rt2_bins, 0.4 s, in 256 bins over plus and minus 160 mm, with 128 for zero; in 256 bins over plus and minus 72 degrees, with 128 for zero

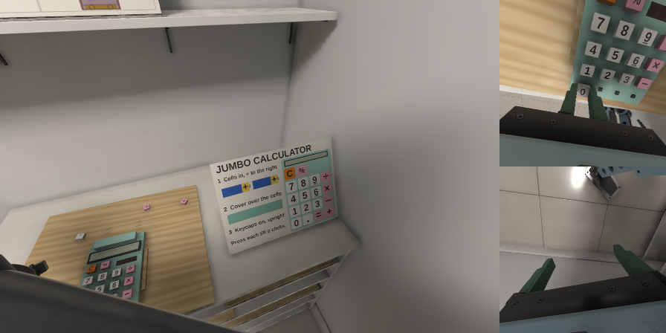R 40 -338 445, 1 0 -100, 62 79 0, 110. L 135 450 852, 0 -1 -100, 50 -87 1, 21. Base. Head 12 41. Camera 112 18 1439, 74 16 -66, 21 -98 0

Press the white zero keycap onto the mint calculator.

0 128 128 128 128 128 128 0 129 129 121 128 128 128 255 128 128 128 128 128
